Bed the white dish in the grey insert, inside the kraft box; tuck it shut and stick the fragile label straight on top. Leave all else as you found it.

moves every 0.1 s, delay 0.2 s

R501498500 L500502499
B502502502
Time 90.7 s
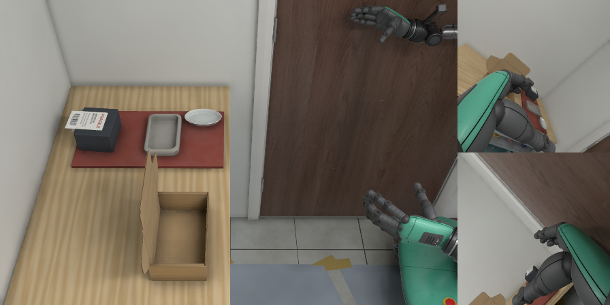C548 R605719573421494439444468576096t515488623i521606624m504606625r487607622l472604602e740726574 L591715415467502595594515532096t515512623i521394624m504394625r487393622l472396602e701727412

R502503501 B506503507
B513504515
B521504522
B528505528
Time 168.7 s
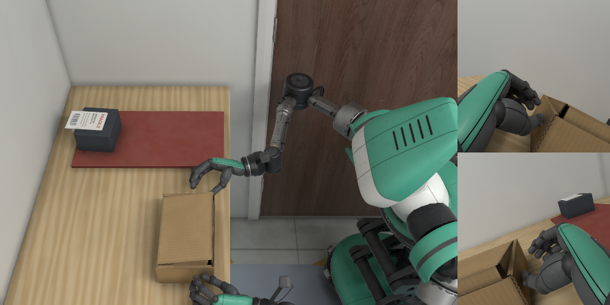C548 R483785472436538434423465554031t515524624i521570625m504569625r488570622l473572609e565782571 L486786401431514571569545557012t515467624i521439625m504440626r487439622l472437609e613830372

R501499509 L502499495
R497496513500500499500t504496501e499497499 L502493494t502507501
R489494518503500499500t502500500 L502485495499501500500t500502500
R473491523512501497500t496506499 L502475498493504500500t497494499
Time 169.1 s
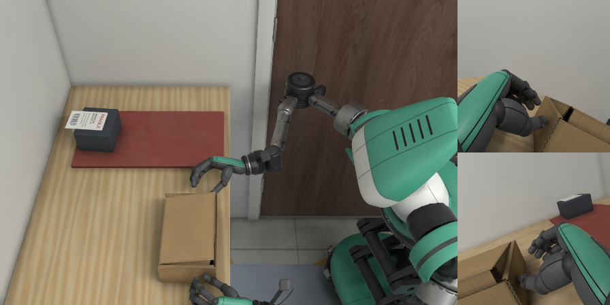C548 R483785473436538433423465554036t518518625i521570625m504569625r488570622l473572609e566782573 L486787400432514572569545557018t518472626i521439625m504440626r487439622l472437609e614829370

R456491527521502495500t495508499 L502468501485507500500t496491498e485450471
R447490527526502494500t495507499 L501465503478509500500t497492498e481446476
R446492528528502494500 L500468510474510500500t498495499e475453491
R447493528528501495500 L500473524472512501500e469464506
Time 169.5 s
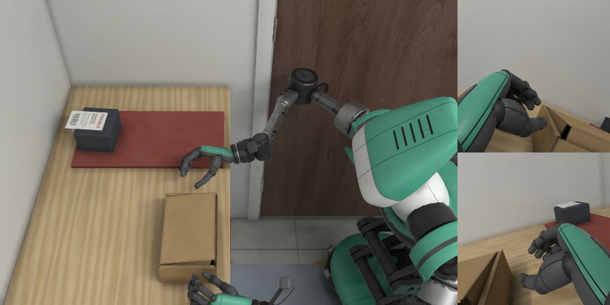C548 R476783481437547438422462550036t519518625i521570625m504569625r488570622l473572609e567779574 L486780398434518573571549551020t518474626i521439625m504440626r487439622l472437609e612818361

R450493529527501495500 L501480539471512501500
R453497530526502495500t500501500 L501490550472512501500
R455498530525502495500e473485456 L501495554474511501500
R457499531524502495500 L501500550480509501500
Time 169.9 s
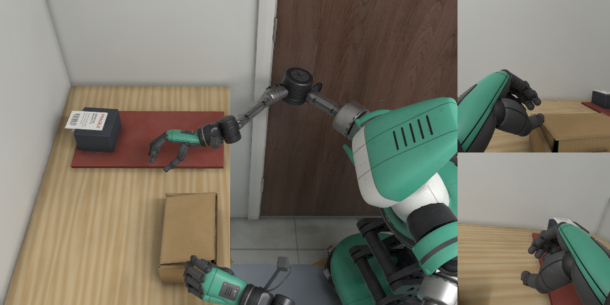C548 R454780493441571462419453535031t515523625i521570625m504569625r488570622l473572609e561773567 L486769404445544571576562520013t515468625i521439625m504440626r487439622l472437609e605802358

R459498531524502495500 L501502541487506501500
R467500526521502496500 L502505529494503500500
R475501520516502497500 L503505519498501500500
R488501512509501499500 L503503510
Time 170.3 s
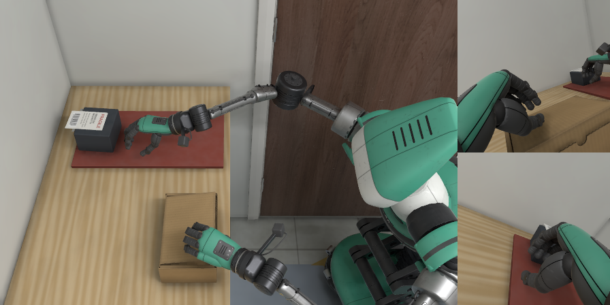C548 R433780508449586493415450519030t515524625i521570625m504569625r488570622l473572609e554767554 L486769425455566560575565486013t515467625i521439625m504440626r487439622l472437609e596795364

R498501505
hold
R504502501501500500500
hold
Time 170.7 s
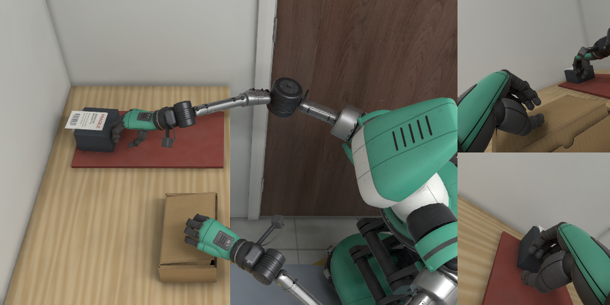C548 R426779513451587507414451513030t515524625i521570625m504569625r488570622l473572609e551765546 L486770430455567560575564484013t515467625i521439625m504440626r487439622l472437609e595795366

hold
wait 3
R504499500 L503499501
L503498501
hold
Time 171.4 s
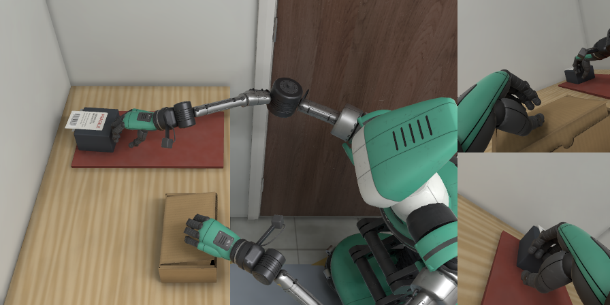C548 R426780513451587508414451512030t515524625i521570625m504569625r488570622l473572609e551765546 L486770430455567560575564484013t515467625i521439625m504440626r487439622l472437609e595795366

R505501501
hold
hold
L502501501
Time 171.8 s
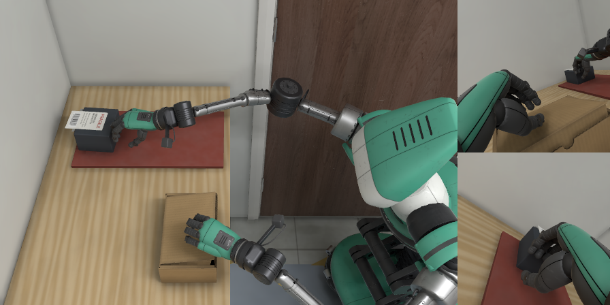C548 R426779513451587508414451512030t515524625i521570625m504569625r488570622l473572609e551765546 L486769429455567560575564484013t515467625i521439625m504440626r487439622l472437609e595795366

L502502501
L503503501
L503504501
L503506501
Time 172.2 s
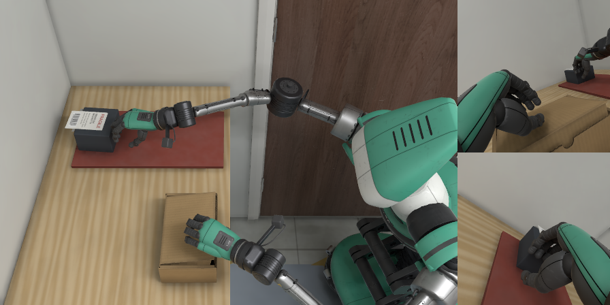C548 R426779513451587508414451512030t515524625i521570625m504569625r488570622l473572609e551765546 L486770429455567560575564484013t515467625i521439625m504440626r487439622l472437609e595796366

L503506502
L503506502
L503506501e495502506
L503506501
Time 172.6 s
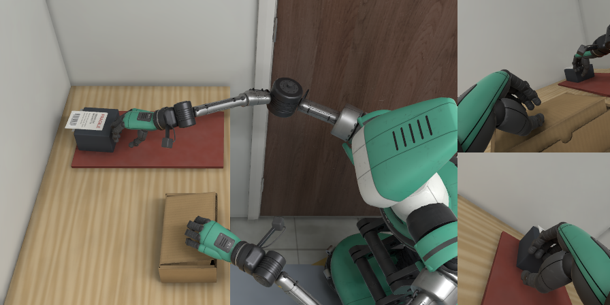C548 R426779513451587508414451512030t515524625i521570625m504569625r488570622l473572609e551765546 L486772429455567560575564485013t515467625i521439625m504440626r487439622l472437609e595797365

L502507501
L502507501
L502507501t499503500
L503507501
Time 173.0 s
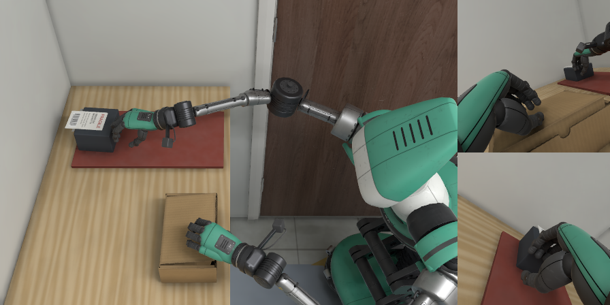C548 R426779513451587508414451512030t515524625i521570625m504569625r488570622l473572609e551765546 L487774429455567560575564485011t516465624i521439625m504440626r487439622l472437609e596797364

L503507501t499504501
L503507501
L502506502t498505501
L503506502t498506501
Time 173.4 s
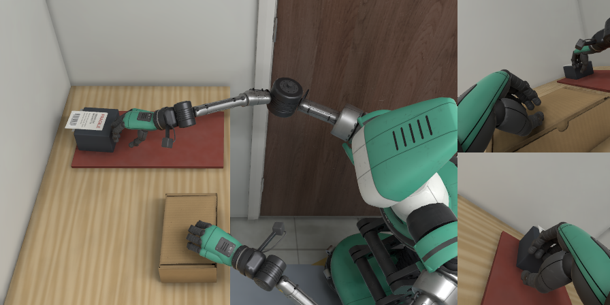C548 R426779513451587508414451512030t515524625i521570625m504569625r488570622l473572609e551765546 L487777429455567560575564485010t516465624i521439625m504440626r487439622l472437609e597799364

L503505502
hold
L502503501499500500500t498508502
Lt498509502
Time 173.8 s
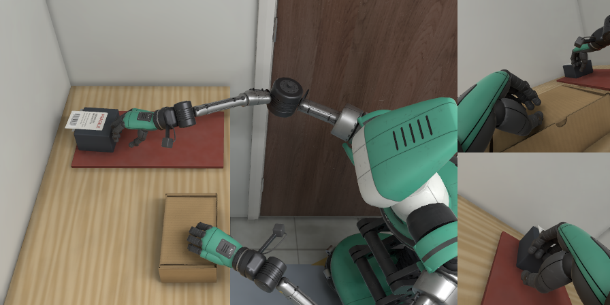C548 R426779513451587508414451512030t515524625i521570625m504569625r488570622l473572609e551765546 L487779429455566560575565485009t515464623i521439625m504440626r487439622l472437609e598800364

Lt498510502
Lt497511503
Lt497512503
Rt515506500i501510501m500505502r500501500
Rt539524492i502535497m499524504r499512502l499504500 Lt497513502
Rt550544477i505561482m499557496r497540499l495515498 Lt497514502
Rt536558462i505558474m500571480r496555490l491532491 Lt497515502
